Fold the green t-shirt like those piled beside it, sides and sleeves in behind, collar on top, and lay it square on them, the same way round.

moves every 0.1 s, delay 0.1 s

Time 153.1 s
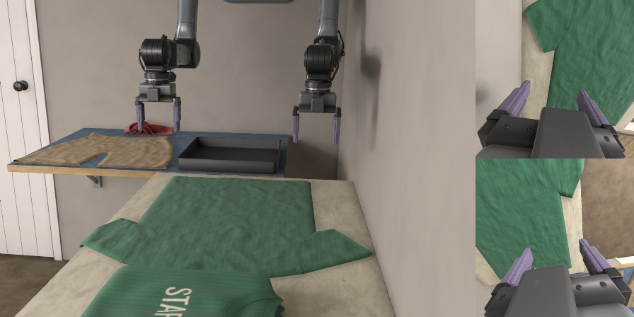C517 R443579583500600500401500513094e454531673 L552582560500600500401500513094e572528648

hold
B501500498
B502500493
B504500486
B505500479
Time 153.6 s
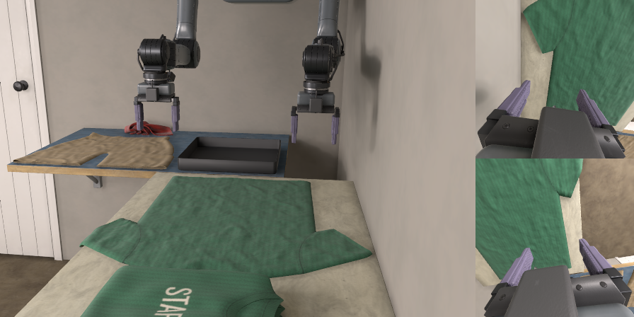C517 R441579584500600500401500515094e453531673 L549582558500600500401500515094e571528646

B507500473
B509499466
B511499460
B513499454
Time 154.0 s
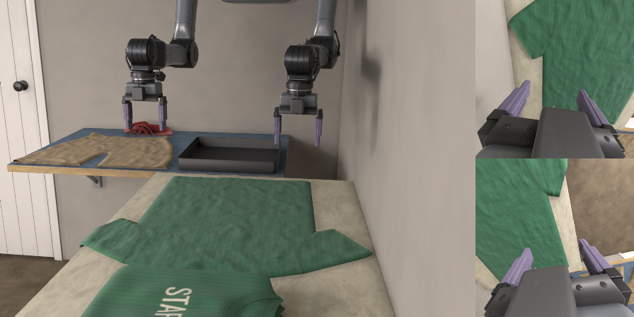C517 R429579588500600500403500525094e450531676 L534582552500600500403500525094e565528637

B515499448
B516499443
B517499438
B518499434
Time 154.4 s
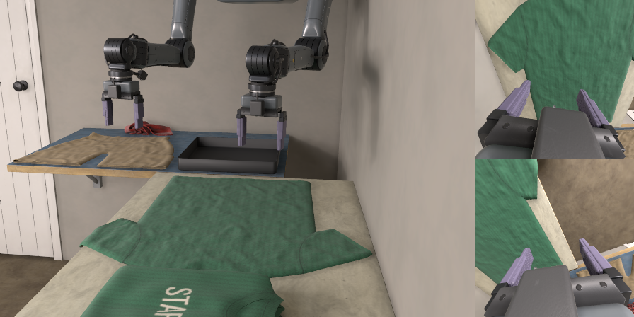C517 R410579599500600500409500541094e446531682 L507582545500600500409500541094e552528624

B519498430
B520498426
B521498423
B522498421
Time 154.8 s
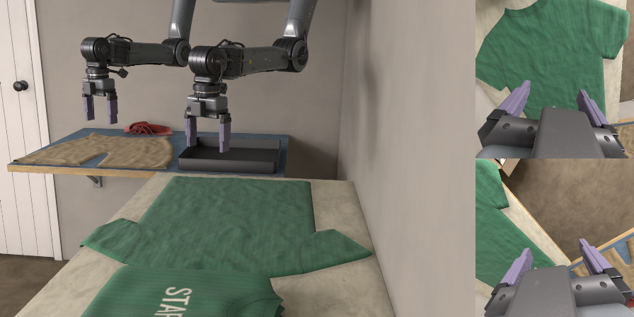C517 R391579614500600500419500558094e443531688 L476582543500600500419500558094e538528613

B522498419
B522498418
B523498417
B523498417
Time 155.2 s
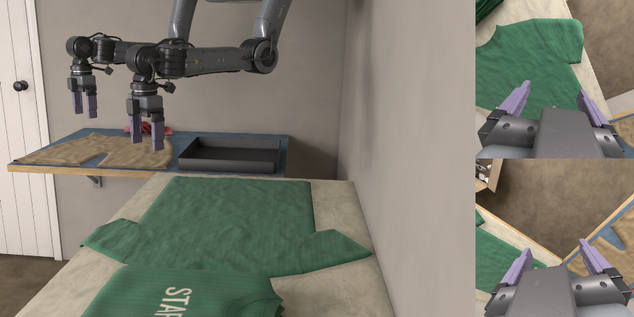C517 R370579643500600500438500579094e441531700 L431582550500600500438500579094e508528599

B523498418
B522497419
B522497420
B521498422
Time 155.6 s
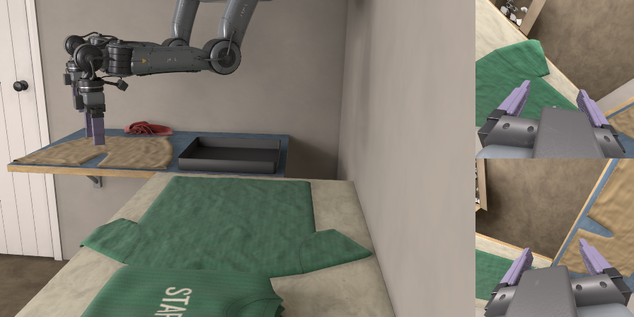C517 R360579668500600500457500590094e441531707 L399582565500600500457500590094e487528596

B520499425
B519499428
B519498432
B518498436
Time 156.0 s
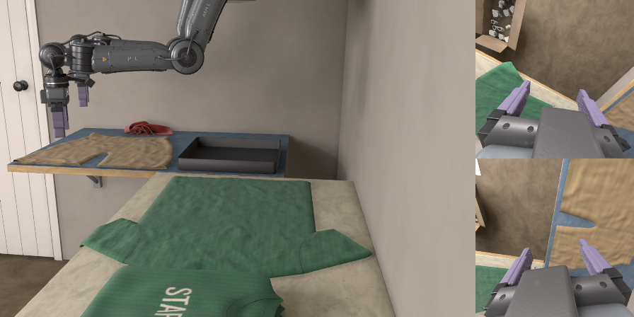C517 R355579700500600500481500598094e444531718 L367582590500600500481500598094e457528598

B516499441
B515499446
B513499451
B512499457
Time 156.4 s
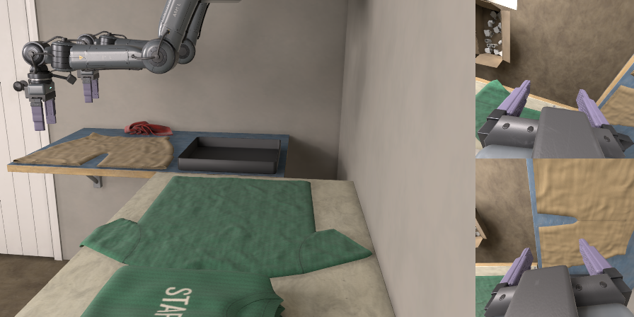C517 R356579721500600500498500600094e447531724 L349582611500600500498500600094e440528604

B510500463
B508500470
B506500476
B505500483
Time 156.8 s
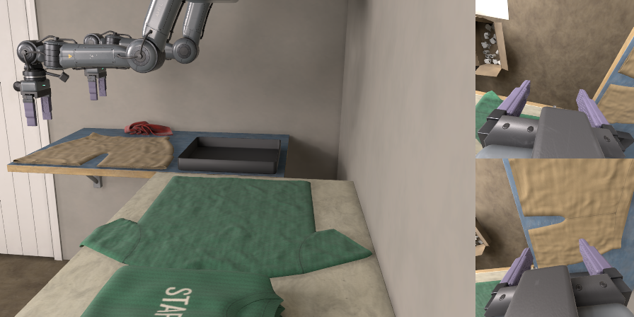C517 R359579732500600500507500600094e449531727 L342582622500600500507500600094e432528607

B503500490
hold
hold
hold
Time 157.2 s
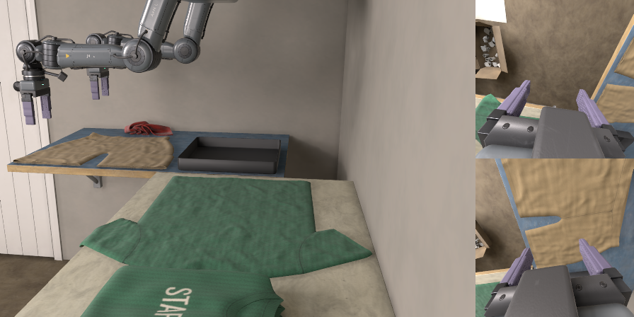C517 R359579735500600500510500600094e449531728 L340582626500600500510500600094e429528609

hold
hold
B500500498
B500502493
B500504486
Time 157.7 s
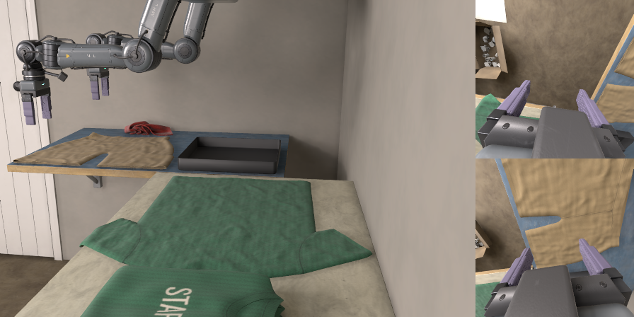C517 R360579735500600500510500600094e450531728 L340582626500600500510500599094e429528609

B500506479
B500507473
B500508466
B501510460
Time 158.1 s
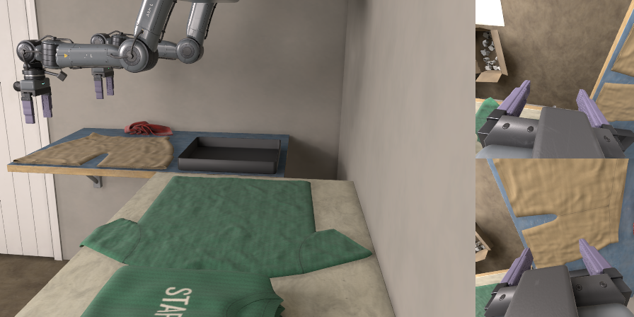C517 R365579741500600500517500599094e455531727 L337582633500600500517500599094e424528610

B501512454
B501514449
B500515443
B501516438
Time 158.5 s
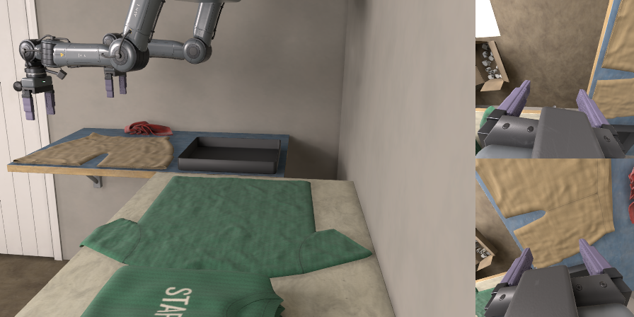C517 R376579751500600500531500595094e464531723 L333582649500600500531500595094e415528613

B501517434
B501518430
B501519427
B502520424
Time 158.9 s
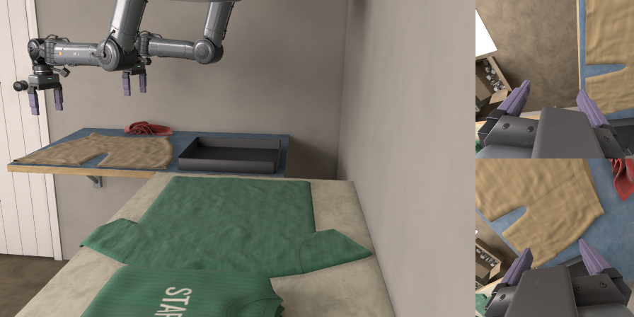C517 R392579761500600500548500588094e472531718 L331582668500600500548500588094e407528617

B502520421
B502520419
B501521418
B501522417
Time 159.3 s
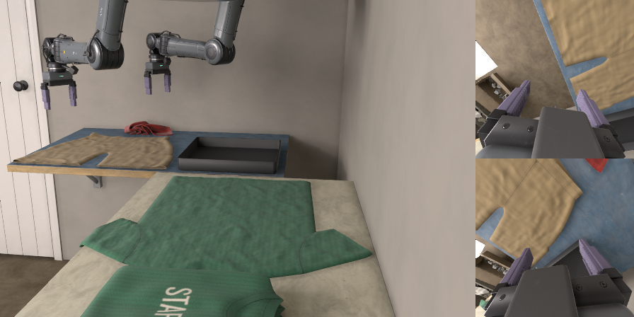C517 R416579769500600500568500574094e484531709 L335582694500600500568500574094e396528627

B502522417
B502521417
B502521418
B501521420
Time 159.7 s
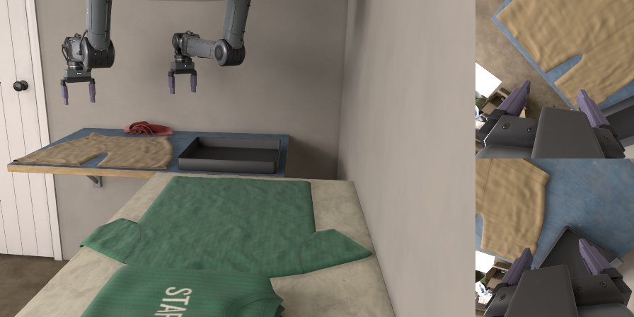C517 R443579772500600500584500554094e493531696 L345582719500600500584500554094e387528639

B501520422
B502519425
B502519428
B501518432
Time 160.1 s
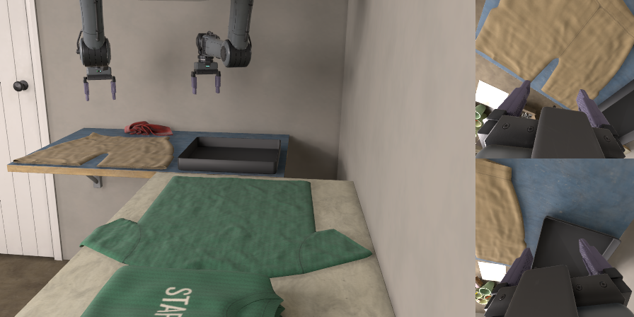C517 R468579767500600500595500532094e498531682 L360582740500600500595500532094e382528652

B501516435
B501515440
B501514445
B500513450
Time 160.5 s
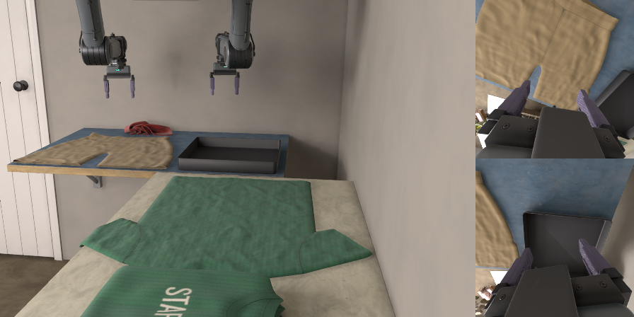C517 R488579760500600500599500513094e500531670 L377582754500600500599500513094e380528664

B500511456
B500510462
B500508469
B500507475
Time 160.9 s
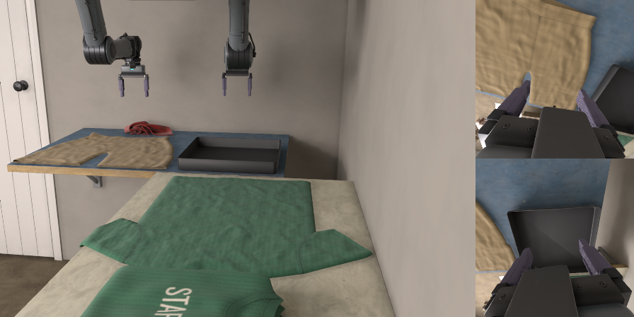C517 R500579752500600500600500499094e500531661 L389582762500600500600500499094e380528672

B500505482
B500503488
hold
B500500496
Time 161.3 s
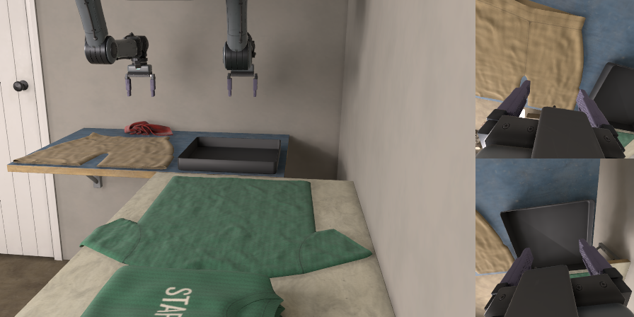C517 R505579748500600500600500492094e499531657 L395582765500600500600500492094e380528675

B498500492
B496500485
B494500478
B493500471
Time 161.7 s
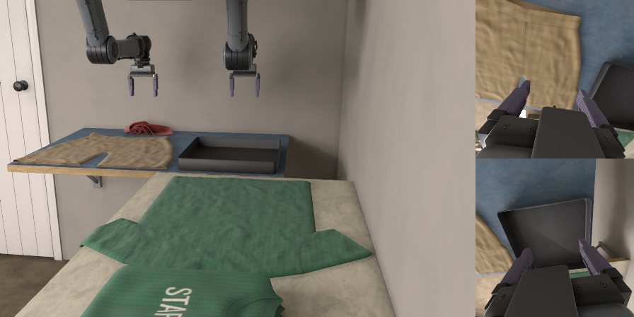C517 R508579745500600500600500490094e500531655 L398582765500600500600500490094e381528676

B492500465
B490500459
B488501453
B487501448
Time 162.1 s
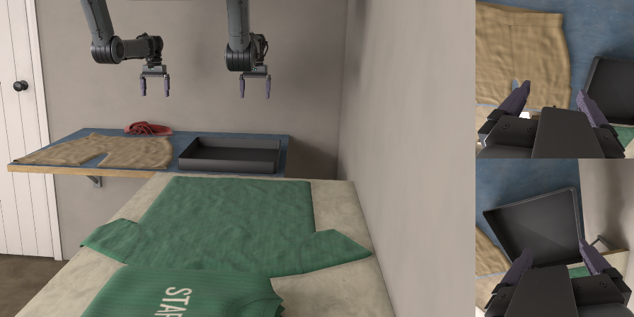C517 R519579734500600500598500480094e502531645 L412582765500600500598500480094e386528678

B486500443
B485500438
B484501434
B483501430
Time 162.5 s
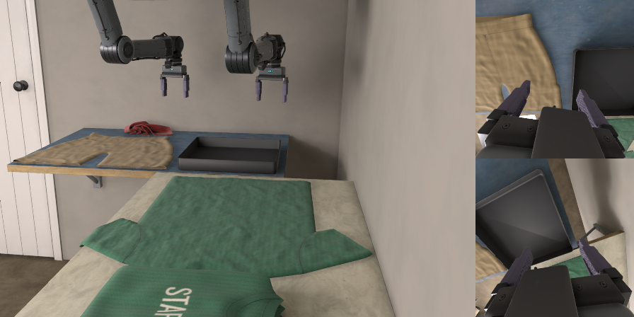C517 R535579711500600500593500463094e503531627 L435582761500600500593500463094e394528680

B482501427
B481501424
B480501421
B480501419
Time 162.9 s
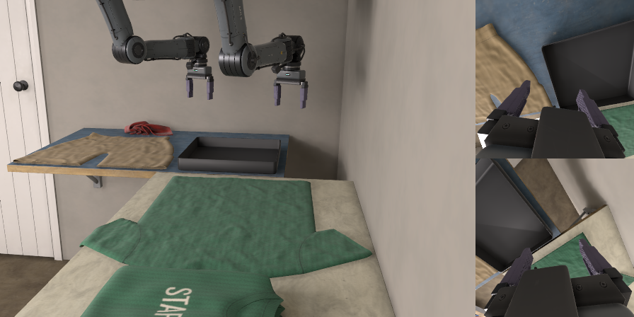C517 R551579675500600500581500441094e497531598 L467582748500600500581500441094e408528679

B480501418
B480501417
B479502417
B479502417
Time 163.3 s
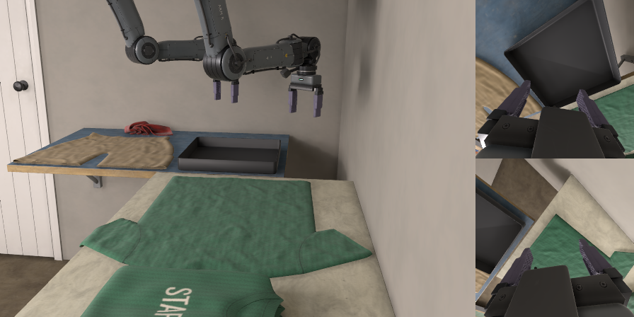C517 R556579641500600500565500424094e489531580 L491582730500600500565500424094e417528677

B480501417
B480501419
B480501421
B481501423
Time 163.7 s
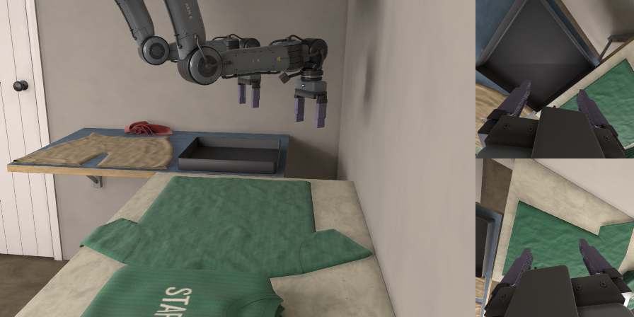C517 R553579601500600500544500410094e473531560 L512582704500600500544500410094e428528672

B482501426
B483501430
B484501434
B485501457
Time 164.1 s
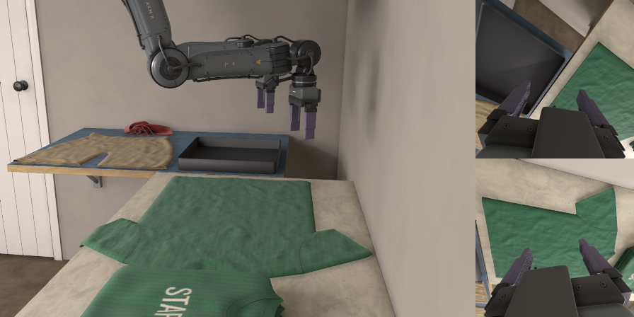C517 R542579567500600500523500403094e454531545 L526582677500600500523500403094e436528664

B486500486
B487499502
B488500501
B489500501
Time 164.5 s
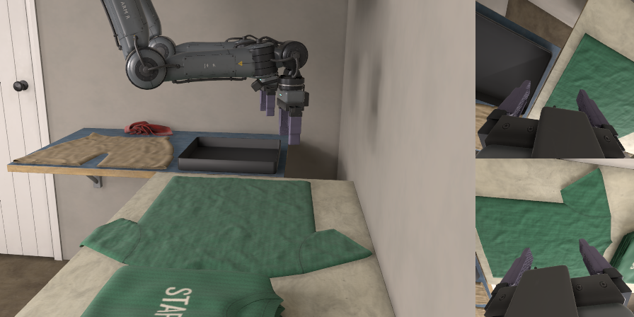C517 R532579556500600500515500401094e443531541 L524582667500600500515500401094e433528661

B491500500
B493500500
B495500500
B496500500
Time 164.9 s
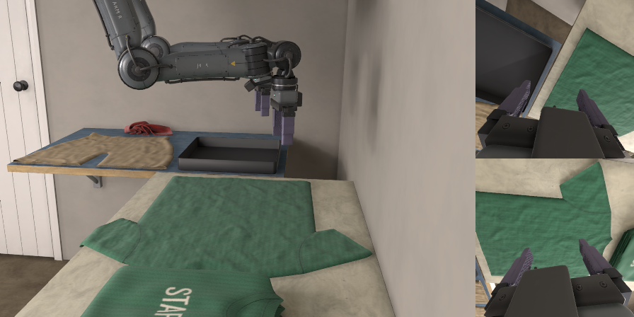C517 R529579555500600500515500401094e440531540 L521582666500600500515500401094e430528660

hold
hold
hold
hold
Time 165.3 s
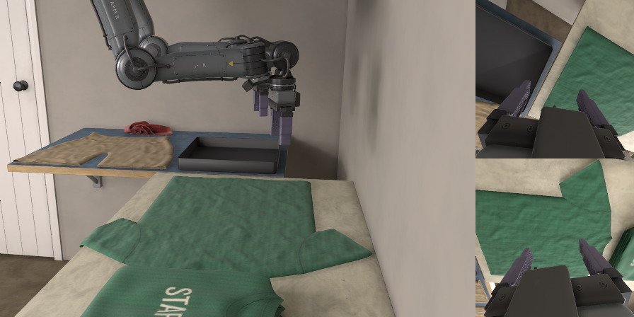C517 R528579555500600500515500401094e439531540 L520582666500600500515500401094e429528660

hold
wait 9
R500501500 L500501500
R500506500e500506500 L500506500e500506500
R500513500e500513500 L500513500e500513500
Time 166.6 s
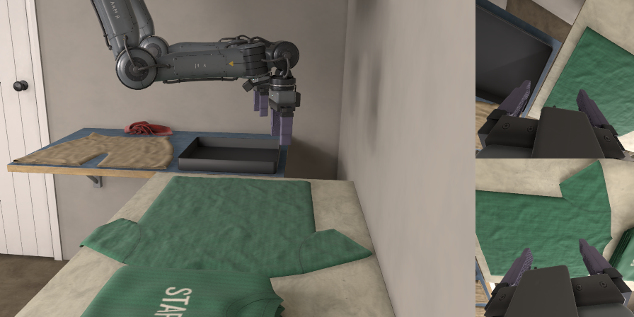C517 R528579555500600500515500401094e439531540 L520582666500600500515500401094e429528660

R499519500e500519500 L499519500e500519500
R500524500e500521500 L500524500e500521500
R500525500e500521500 L500526500e500521500
R500522500e500520500 L500522500e500520500
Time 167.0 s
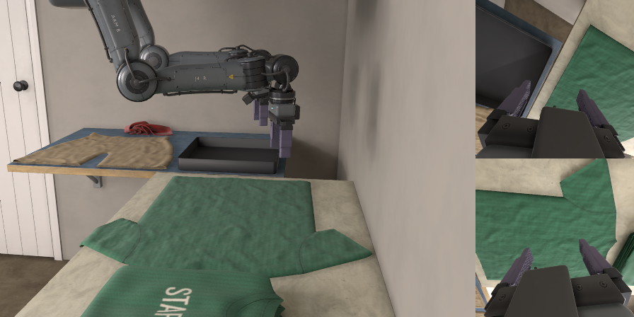C517 R528589555500600500515500401094e439538540 L520592666500600500515500401094e429535660

R500519500e500520500 L500519500e500520500
R500520500e500520500 L500520500e500520500
R500520500e500520500 L500520500e500520500
R500520500e500520500 L500519500e500520500
